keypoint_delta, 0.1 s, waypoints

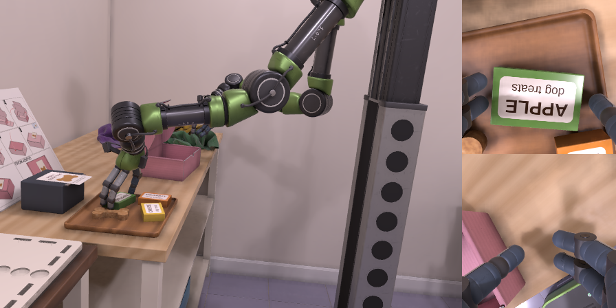R -108 301 1670, -41 91 -2, 57 27 78, 26, tips 0 -22 146, 12 21 147, -12 21 147. L -265 386 1088, -26 96 10, 34 0 94, 93, tips 0 55 146, 12 -54 147, -12 -54 147. Base. Camera 414, 2 22 97, 100 -8 0

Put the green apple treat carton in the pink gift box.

R500500500503501503498498496t500500500i500500500m500500500 L500504500501500504498500495t500500500i500500500m500500500 B500499500
